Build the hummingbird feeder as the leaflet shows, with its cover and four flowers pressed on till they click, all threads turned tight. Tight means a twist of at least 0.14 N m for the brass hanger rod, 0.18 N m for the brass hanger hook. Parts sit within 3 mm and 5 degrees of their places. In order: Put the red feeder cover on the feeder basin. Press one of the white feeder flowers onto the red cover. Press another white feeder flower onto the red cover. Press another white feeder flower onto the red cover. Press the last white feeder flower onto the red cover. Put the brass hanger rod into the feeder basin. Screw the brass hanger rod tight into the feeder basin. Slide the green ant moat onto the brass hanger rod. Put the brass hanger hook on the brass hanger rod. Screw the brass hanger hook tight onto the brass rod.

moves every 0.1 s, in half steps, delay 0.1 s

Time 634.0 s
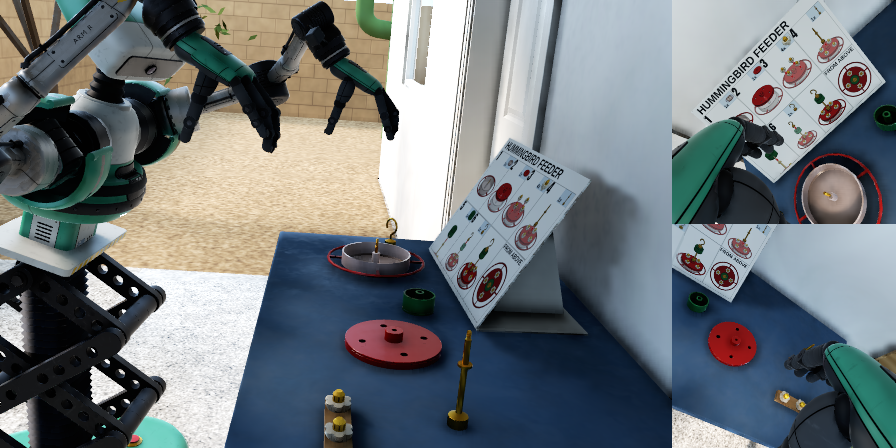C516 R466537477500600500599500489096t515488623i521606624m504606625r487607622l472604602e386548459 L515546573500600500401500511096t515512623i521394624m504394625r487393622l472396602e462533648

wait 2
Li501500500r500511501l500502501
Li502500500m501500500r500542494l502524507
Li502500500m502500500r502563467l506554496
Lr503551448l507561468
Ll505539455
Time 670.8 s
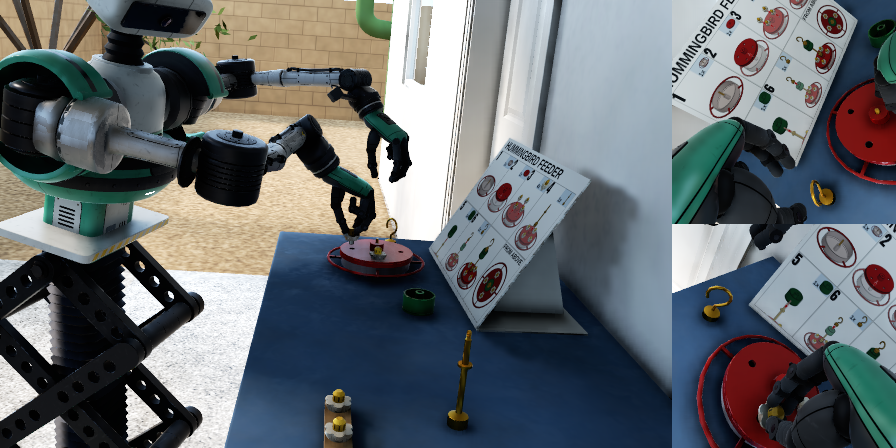C516 R517595579507600501598493516007t515533624i524554625m506555625r490543556l478542551e466550491 L532575618500600500419500559034t515478625i523429626m506428626r490460566l479461560e442533677

R501500498
hold
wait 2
R500500500499502502500
R502502501498500506500
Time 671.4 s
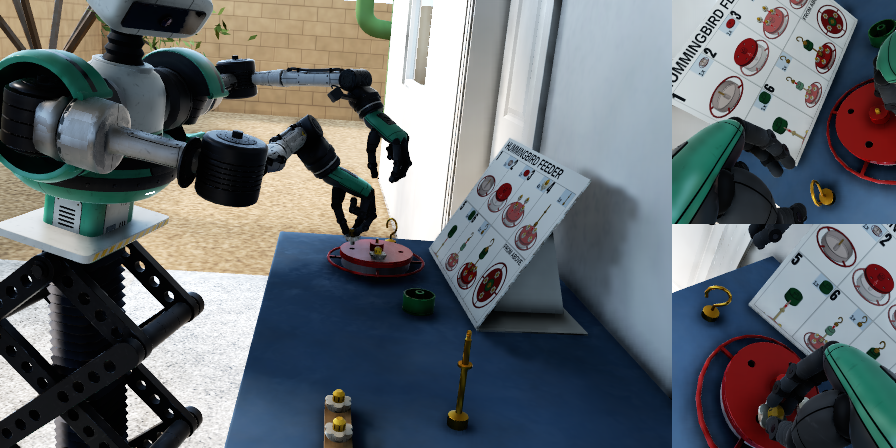C516 R517595579507600501598493516007t515533624i524554625m506555625r490543556l478542551e466550491 L532575618500600500419500559034t515478625i523429626m506428626r490460566l479461560e442533677

R505504504495500509500
R503504505495500509500
R502506504495500506500
R500508500
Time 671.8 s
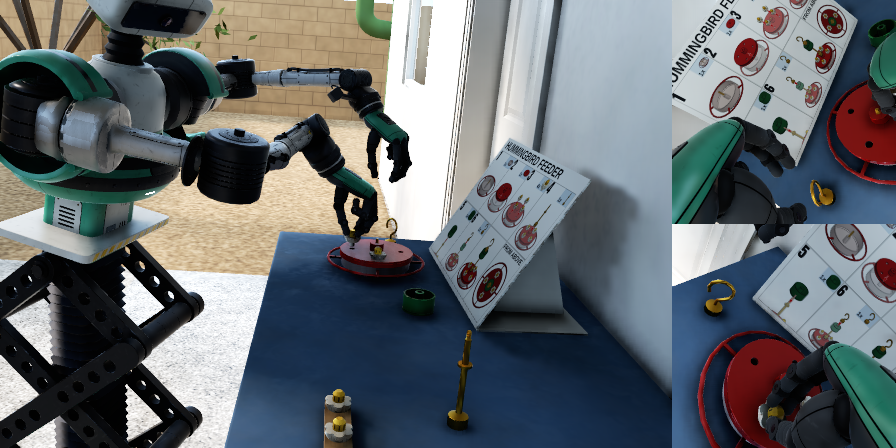C516 R518596579501600498599499516007t515533624i524554625m506555625r490543556l478542551e466550494 L532575618500600500419500559034t515478625i523429626m506428626r490460566l479461560e442533677

R500510500500500500500
R500510500
R500510500
R500508500
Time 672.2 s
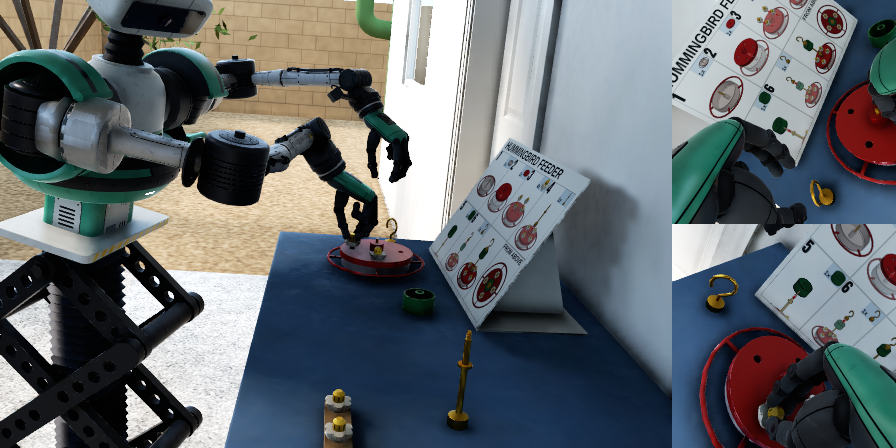C516 R518598579500600498599500516007t515533624i524554625m506555625r490543556l478542551e466551495 L532575618500600500419500559034t515478625i523429626m506428626r490460566l479461560e442533677

R500506500
hold
hold
hold
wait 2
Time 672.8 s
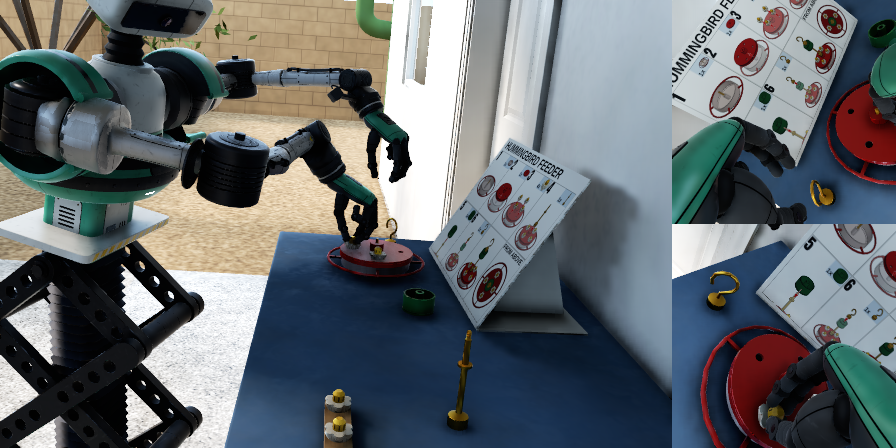C516 R518600579500600498599500516007t515533624i524554625m506555625r490543556l478542551e466552495 L532575618500600500419500559034t515478625i523429626m506428626r490460566l479461560e442533677

R497498500
hold
hold
hold
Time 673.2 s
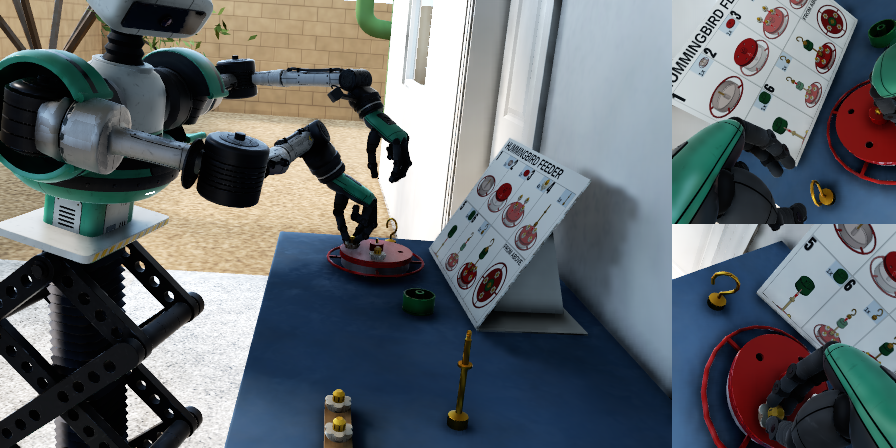C516 R518600579500600498599500516007t515533624i524554625m506555625r490543556l478542551e466552495 L532575618500600500419500559034t515478625i523429626m506428626r490460566l479461560e442533677

R500506500t500510497m500495498
R500514500
R499516502
R497520500t501512496i498496498m500495497
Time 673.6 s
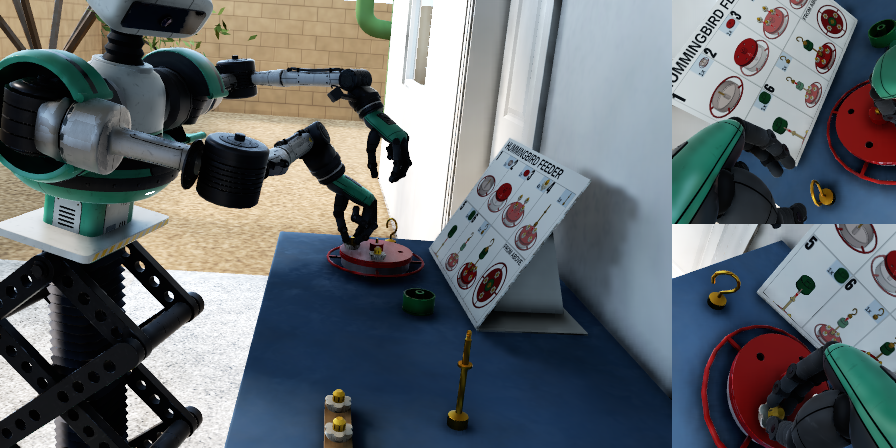C516 R518600579501600498599500516006t515533624i524553625m506555625r490543556l478542551e466552495 L532575618500600500419500559034t515478625i523429626m506428626r490460566l479461560e442533677

Rt501513496i498495498m500494497
R498520499
hold
R498518499i499494498
hold
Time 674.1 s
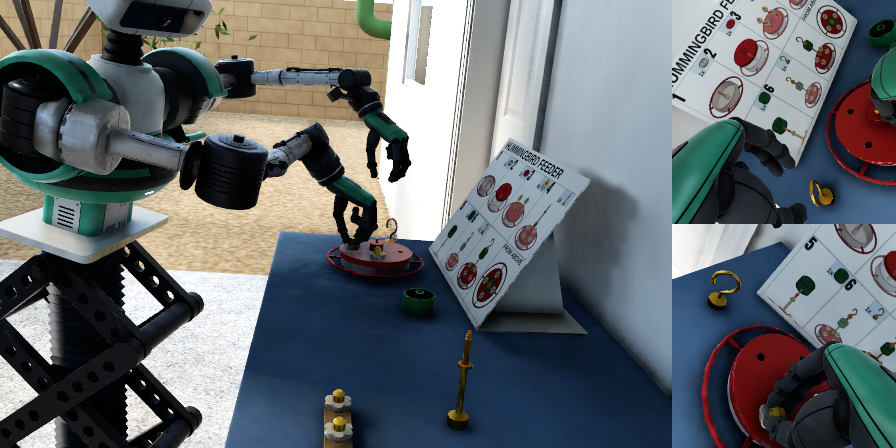C516 R518601579502600498599499516006t515533624i524553625m506555625r490543556l478542551e466553495 L532575618500600500419500559034t515478625i523429626m506428626r490460566l479461560e442533677

hold
R499514502t501506498i499497499m500497499
R499508502500500500500t499500500i500501500m500501500
R499504502t500499500
R500496500t500499500i500503500m500502500
R500478500t500498500i500503500m500503500
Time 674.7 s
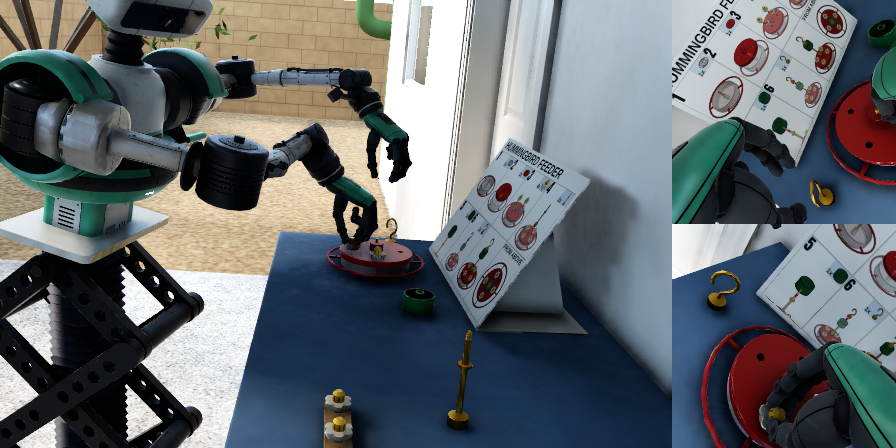C516 R518601579502600498599498516008t515531624i524554624m506556625r490543556l478542551e466553495 L532575618500600500419500559034t515478625i523429626m506428626r490460566l479461560e442533677

R500462497t500498500i500503500m500503500e504476495
R498460477t500492500i500512500m500510500r500498503l500499503
R497466452500502500500t500487500i500517501m500515501r500499503
R496474422500504500500t500490500i500515501m500514501r500498506l501498506
